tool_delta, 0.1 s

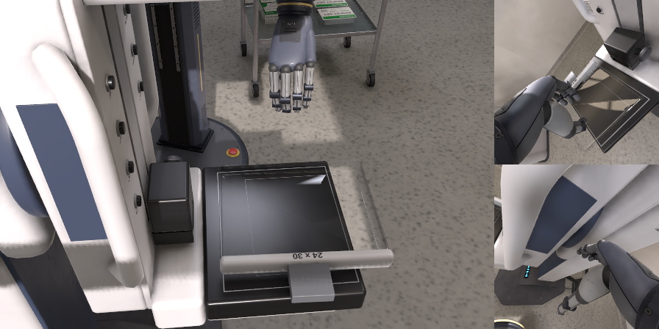R -310 411 822, 0 100 0, -27 0 -96, 96, tips 15 -12 123, 21 106 124, 4 106 125, -13 107 122, -28 104 102. L 65 496 711, 8 100 5, 17 -7 98, 38, tips 16 -24 123, 21 -75 125, 4 -79 125, -12 -81 122, -28 -83 109. Camera 723, 0 68 73, 100 0 0

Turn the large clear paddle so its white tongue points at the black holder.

R500500500500500500500 L501459526498497496514t500511501i500495500m500499500l500499500
